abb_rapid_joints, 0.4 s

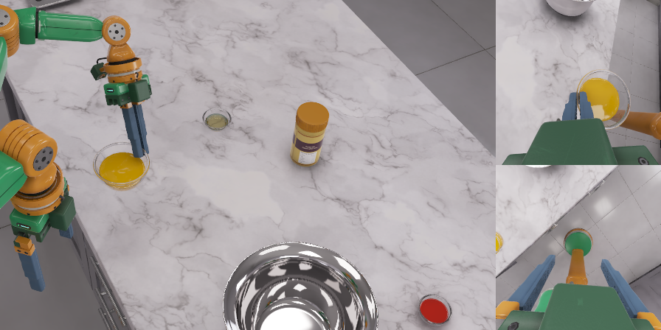R joints 144 0 -101 74 -36 97 -108, 278 25 348, 0 0 -100, 0 -100 0, 80. L joints 74 114 -84 90 131 -76 -53, 259 394 164, 35 -45 -82, -42 -86 29, 5. Torso joints 914. Camera 627 -453 1227, -12 63 -77, 96 27 7
T_ROB_R: MoveAbsJ [143.9,0.5,-100.6,73.8,-35.8,97.2,-108.4], vmax, fine, tool0;
T_ROB_R: g_MoveTo 80.0;
T_ROB_L: MoveAbsJ [74.5,113.7,-83.8,89.5,131.1,-75.7,-52.5], vmax, fine, tool0;
T_ROB_L: g_MoveTo 4.5;
Set_torso [914.5];

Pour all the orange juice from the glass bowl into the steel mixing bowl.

T_ROB_R: MoveAbsJ [144.0,0.6,-100.6,74.0,-35.7,97.1,-108.2], vmax, fine, tool0;
T_ROB_L: MoveAbsJ [71.1,103.0,-70.9,95.7,121.3,-66.3,-21.1], vmax, fine, tool0;
T_ROB_L: g_MoveTo 0.0;
